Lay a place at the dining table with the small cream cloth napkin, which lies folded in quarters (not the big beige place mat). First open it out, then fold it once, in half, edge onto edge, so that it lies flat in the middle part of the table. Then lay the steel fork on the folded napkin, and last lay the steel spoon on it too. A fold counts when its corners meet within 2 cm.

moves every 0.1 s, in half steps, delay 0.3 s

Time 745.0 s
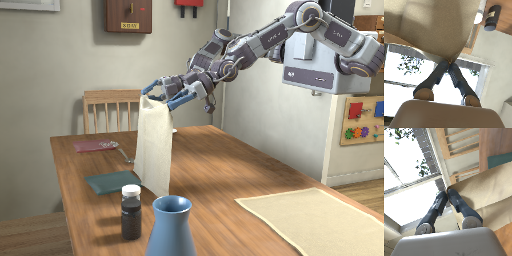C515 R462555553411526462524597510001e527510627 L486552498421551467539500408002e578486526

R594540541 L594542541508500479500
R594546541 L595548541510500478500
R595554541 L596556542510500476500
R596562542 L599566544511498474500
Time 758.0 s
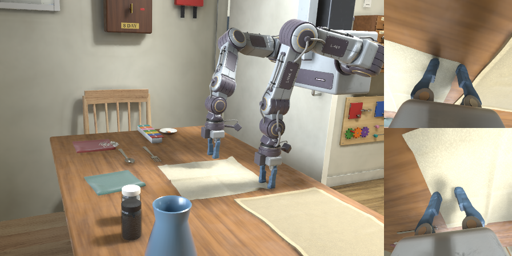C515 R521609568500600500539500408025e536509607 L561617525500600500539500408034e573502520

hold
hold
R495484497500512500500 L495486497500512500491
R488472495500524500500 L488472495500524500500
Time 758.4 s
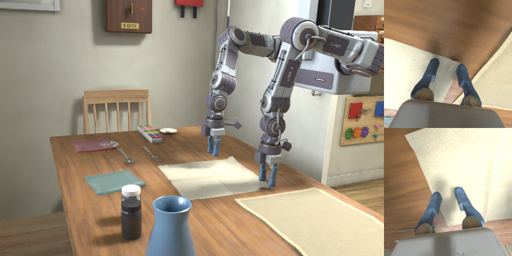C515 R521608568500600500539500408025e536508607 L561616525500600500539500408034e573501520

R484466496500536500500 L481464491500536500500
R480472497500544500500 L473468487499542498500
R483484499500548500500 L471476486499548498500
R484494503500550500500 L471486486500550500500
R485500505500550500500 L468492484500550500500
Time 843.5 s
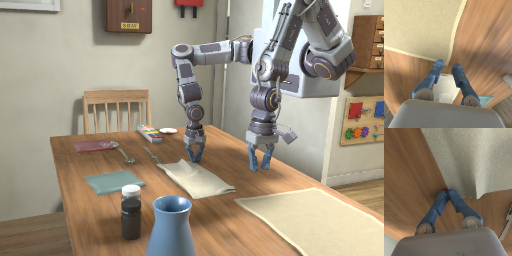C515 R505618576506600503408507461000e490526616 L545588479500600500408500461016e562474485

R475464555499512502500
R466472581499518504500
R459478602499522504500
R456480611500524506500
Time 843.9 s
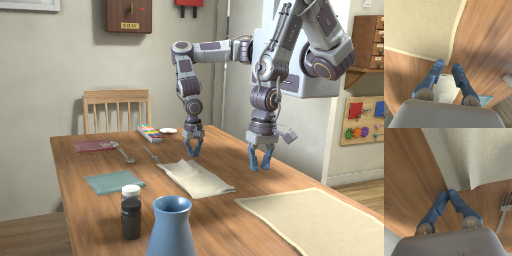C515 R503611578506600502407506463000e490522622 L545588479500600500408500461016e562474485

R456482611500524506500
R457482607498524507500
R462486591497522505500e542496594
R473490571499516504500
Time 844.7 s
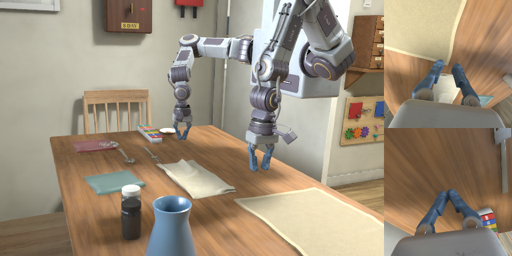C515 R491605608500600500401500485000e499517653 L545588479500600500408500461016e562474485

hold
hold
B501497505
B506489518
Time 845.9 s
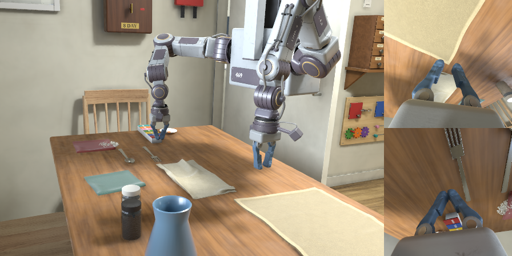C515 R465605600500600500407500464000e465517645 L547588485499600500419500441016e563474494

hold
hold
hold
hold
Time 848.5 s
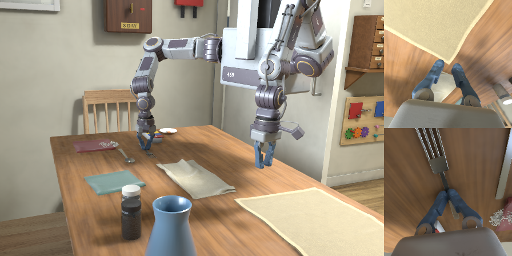C515 R454618611500600500408500462000e463521652 L548588486500600500422500438016e564474496

R443502609
R443502609
R445502608
R445502608
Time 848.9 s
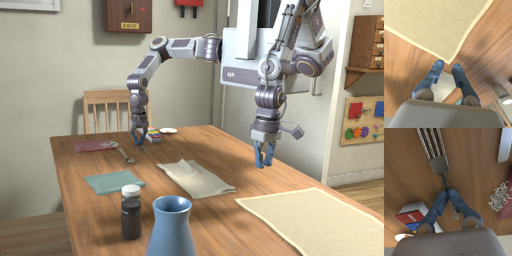C515 R445618628500600500408500462000e469521661 L548588486500600500422500438016e564474496

R445502608501498502500
R443502609
R443504611
R445504608
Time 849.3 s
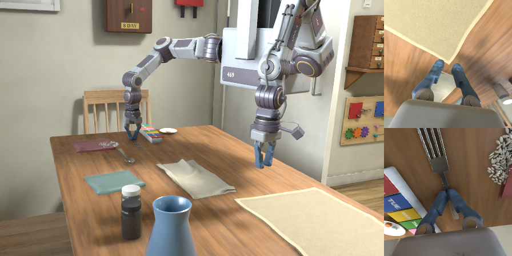C515 R436618645501600500408500462000e471521665 L548588486500600500422500438016e564474496

R446504606
R454502591
R463502573
R478502546
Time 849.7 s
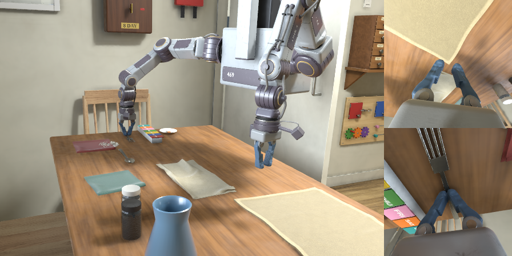C515 R427618661500600499408500461000e469522662 L548588486500600500422500438016e564474496

R488502524
hold
hold
hold
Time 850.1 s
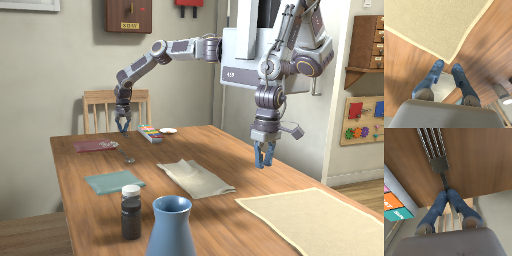C515 R422618672500600500408500461000e467525659 L548588486500600500422500438016e564474496

hold
R502496499
R502492499
hold
R500494500
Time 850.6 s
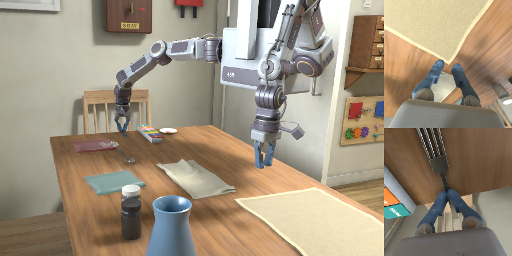C515 R421618673500600500408500461000e467525658 L548588486500600500422500438016e564474496

hold
hold
hold
R498494507496500507528
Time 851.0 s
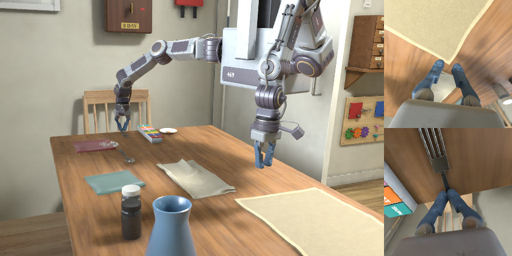C515 R421617673500600500408500461000e467524659 L548588486500600500422500438016e564474496

R494490514492500517500
R493484525488500529500
R491482532484500536500
R493482531481500543500
R496486528480500546500
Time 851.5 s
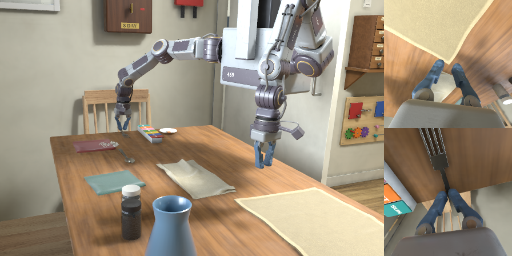C515 R421615675493600497408492461010e471523664 L548588486500600500422500438016e564474496

R497492524480500546500e579506562
R500496521480500546500
R500496521480500546500
R501496518480500546500
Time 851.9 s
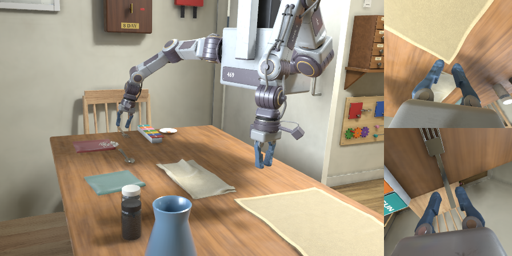C515 R420613680470594487413467463028e483524676 L548588486500600500422500438016e564474496

R505498515483500541500
R505498511484500532500
R504500505489500520500
hold
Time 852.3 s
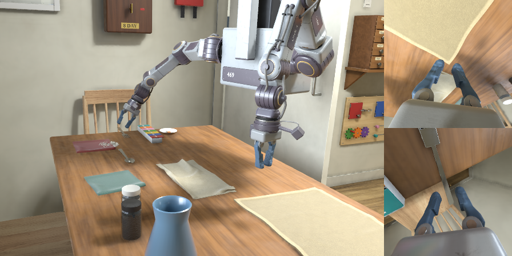C515 R420613683448583479424444468028e492526681 L548588486500600500422500438016e564474496

hold
hold
R500500500501500502500
hold
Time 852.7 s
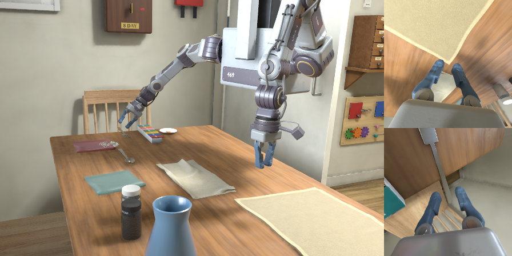C515 R420613683441577475429436470028e496528682 L548588486500600500422500438016e564474496

hold
R495508497
R491516497
R488522495
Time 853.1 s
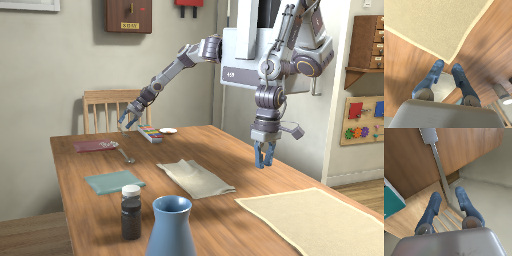C515 R420613683441577475430436470028e496528682 L548588486500600500422500438016e564474496

R486524496
R486524494
R486522494
R490516495
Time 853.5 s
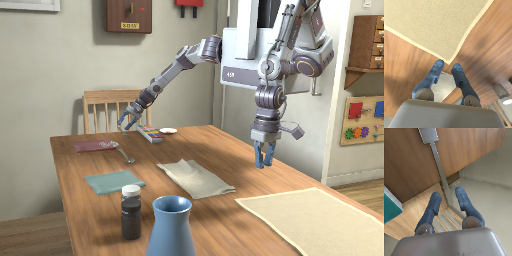C515 R419616683441576475430436470028e494531681 L548588486500600500422500438016e564474496

hold
hold
hold
hold
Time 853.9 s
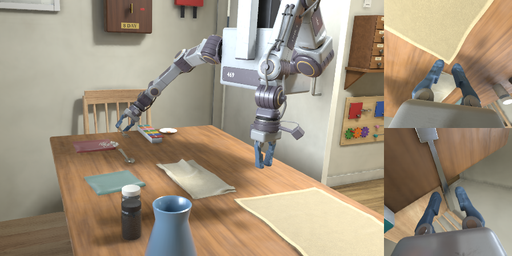C515 R417618682441576475430435470028e492534679 L548588486500600500422500438016e564474496

hold
R500500500500500500472
hold
hold
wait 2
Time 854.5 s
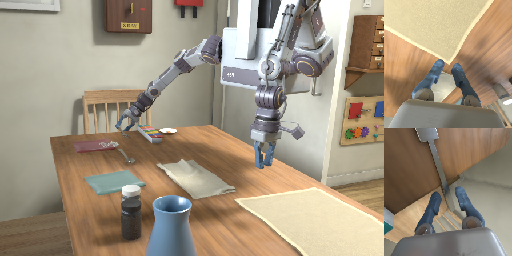C515 R417618682441576475430436470025e492534679 L548588486500600500422500438016e564474496

hold
hold
hold
hold
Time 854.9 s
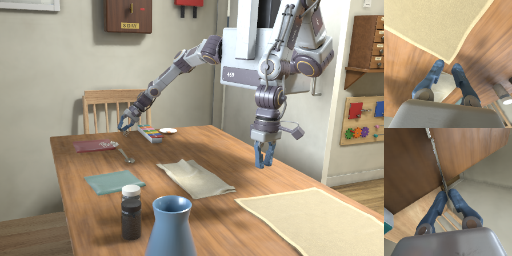C515 R417618682441576475430436470002e492534679 L548588486500600500422500438016e564474496

hold
hold
hold
R501480502
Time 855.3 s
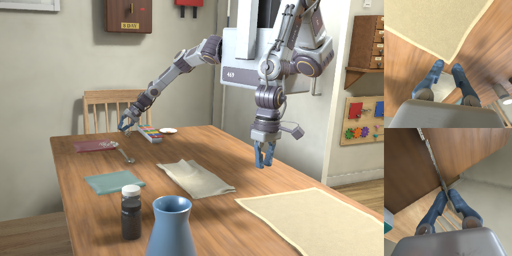C515 R417618682441576475430436470001e492534679 L548588486500600500422500438016e564474496

R502460501
R503440497
R511430486
R527426465
R546430443
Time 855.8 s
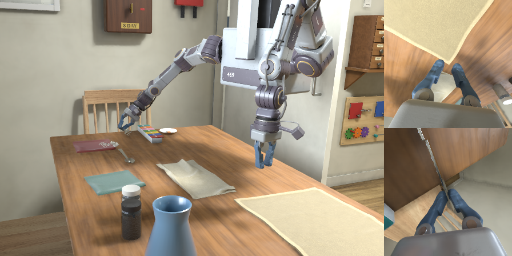C515 R417615682441577476429436470001e493529681 L548588486500600500422500438016e564474496

R561446417501498498500
R570466400503500495500
R575484388505500494500
R580496382505500494500
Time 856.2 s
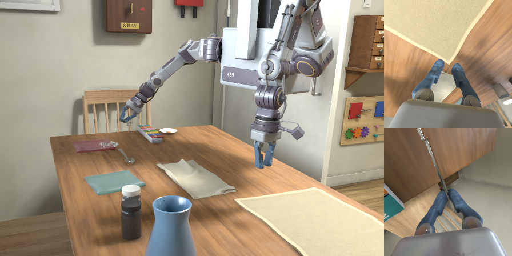C515 R422605677441577476429436471001e502521685 L548588486500600500422500438016e564474496

R581502380504500493500
R581504380504500493500
R581504378504500493500
R581504378504500493500
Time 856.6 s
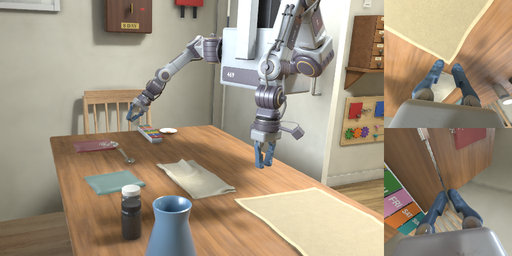C515 R433602659443579478427439469001e508518687 L548588486500600500422500438016e564474496

R581504380504500493500
R579504381506502492500
R579504381506502492500
R578504383506500492500
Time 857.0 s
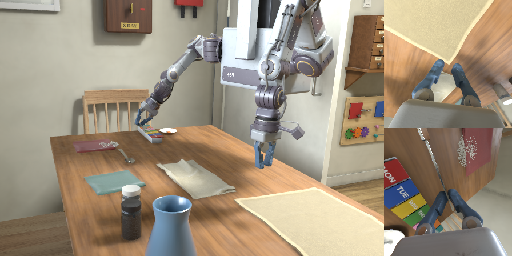C515 R446603640446582481425443468001e505519687 L548588486500600500422500438016e564474496

R573504393504500493500
R566504405505500494500
R561506417505500494500
R550506431e349506334
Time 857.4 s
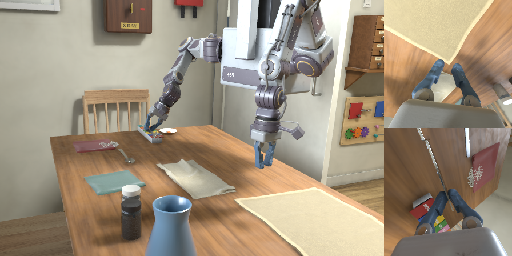C515 R458604621449585484422447467001e490522680 L548588486500600500422500438016e564474496

R540504444503500497500e356508290
R530502454e384510257
R524500455504502499500e421510235
R521500450e463492221
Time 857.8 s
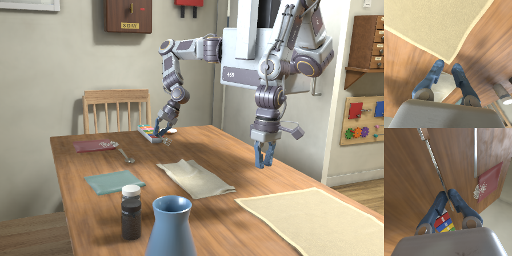C515 R468605607452587485420450466001e467524658 L548588486500600500422500438016e564474496

R527500436504504501500e510478211
R539500422506504500500e555468227
R552500407508504498500e586458262
R565502397508504498500e605452304 Le502500499
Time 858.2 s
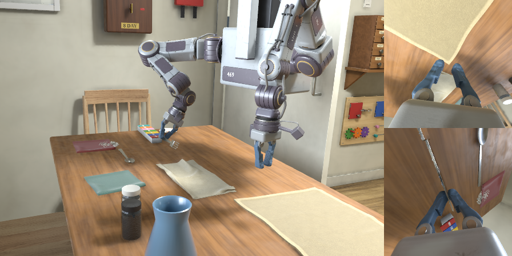C515 R474605599455588485419452465001e457524617 L548588486500600500422500438016e563474496

R574504390507502496500e614442343
R581504386507502494500e608452380
R582506382506502492500
R584504383506500492500
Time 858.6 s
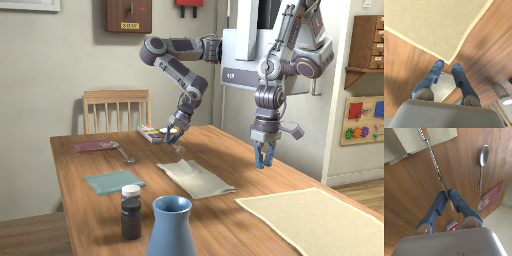C515 R482605585455589489418454465001e471517582 L548588486500600500422500438016e564474496

R580504384506500492500
R579504387504500493500
R569504402504500493500
R556502423502500493500
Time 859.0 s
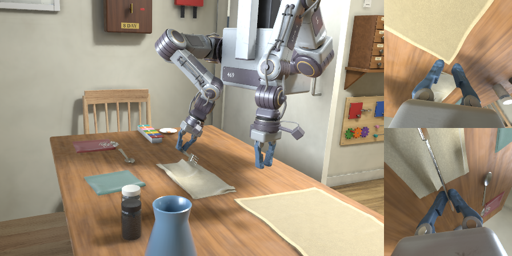C515 R494606566458590493417458464001e484513570 L548588486500600500422500438016e564474496

R537502447
hold
hold
hold
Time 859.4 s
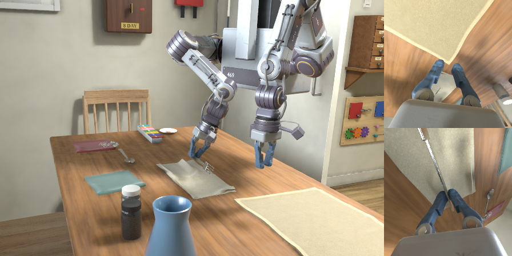C515 R505607551461592495415462464001e492514565 L549588486500600500422500438016e564474496

hold
hold
R500510500
R500522500
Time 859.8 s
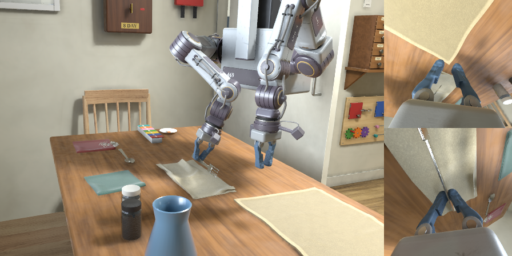C515 R506607548462592495415463464001e493514564 L548588486500600500422500438016e564474496

R500532500
R500536500
R500536500e500532500
R500534500e497538503
R500524500
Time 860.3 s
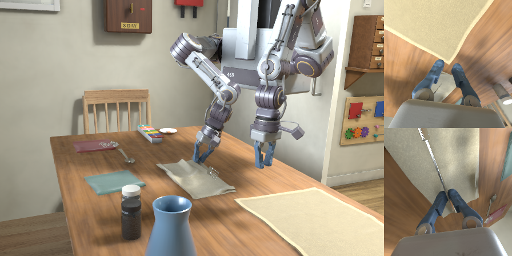C515 R506610548462592495415463464001e494518564 L548588486500600500422500438016e564474496

hold
hold
hold
hold
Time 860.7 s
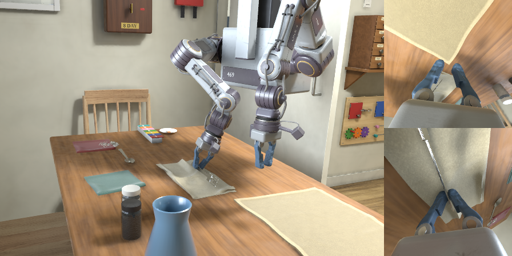C515 R506615548462592495415463464001e494522564 L548588486500600500422500438016e564474495

R500500500500500500522
hold
hold
hold
hold
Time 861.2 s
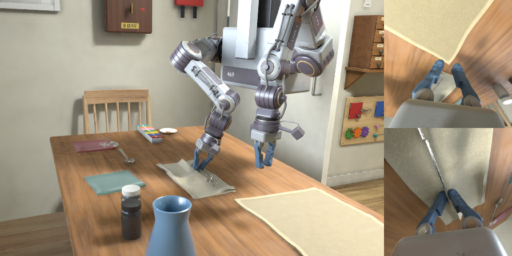C515 R506616548462592495415463464003e494523564 L548588486500600500422500438016e563474495

hold
hold
hold
R504490501
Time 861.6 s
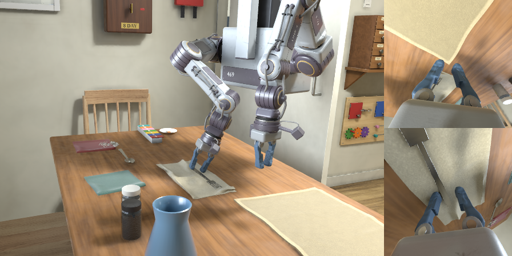C515 R506615548462592495415463464028e494522564 L548588486500600500422500438016e563474495

R509480502
R513472502
R513472502
R509480502
R504488501
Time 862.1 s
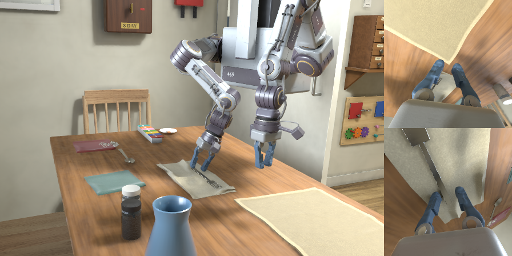C515 R507613548462592495415463464028e494521564 L548588486500600500422500438016e564474495

hold
hold
hold
R487486504500500500521
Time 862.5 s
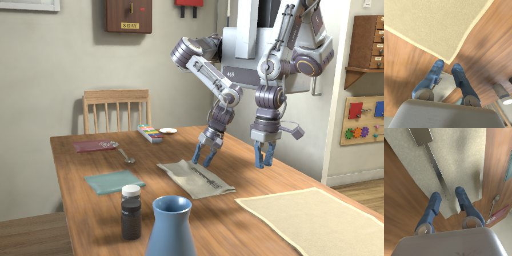C515 R508610549462592495415463464028e494519564 L548588486500600500422500438016e564474495

R471474507
R444460515499500498500
R421456523501500496500
R401466532503500489500
R389484539503500482500
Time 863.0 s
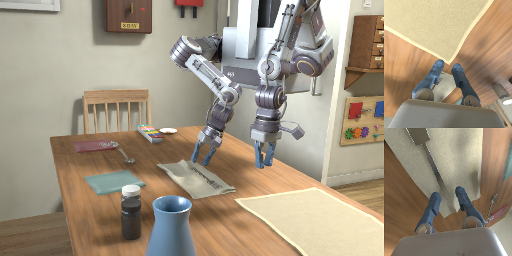C515 R506608549462592495415463464035e490516566 L549588486500600500422500438016e564474495

R381500544503500476500
R380508546503500474500
R378510547503498474500
R378512547503498474500
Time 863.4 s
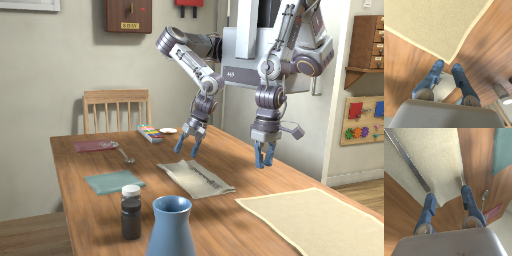C515 R490603554468595496413469463049e474509579 L548588486500600500422500438016e564474495

R378512545503498474500
R380512544503498474500e459508602
R381512544503498476500e471512584
R390512543502498479500e481512562
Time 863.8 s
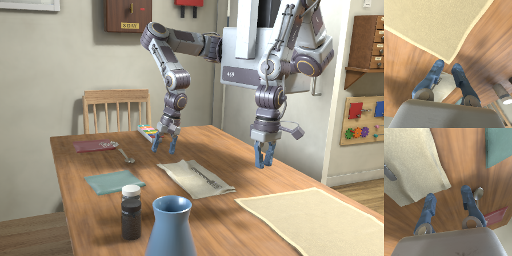C515 R471605562482598498409482462049e462508598 L548588486500600500422500438016e564474495

R408510536503498482500
R433506526502500487500
R458502514500500492500
R479502508
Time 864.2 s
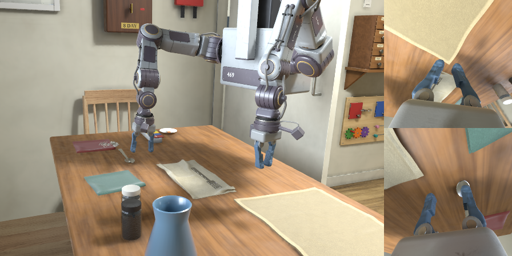C515 R453607569495600499408495461049e458509609 L548588486500600500422500438016e564474496

R492500502499500498500
R498500501
R500500500
hold
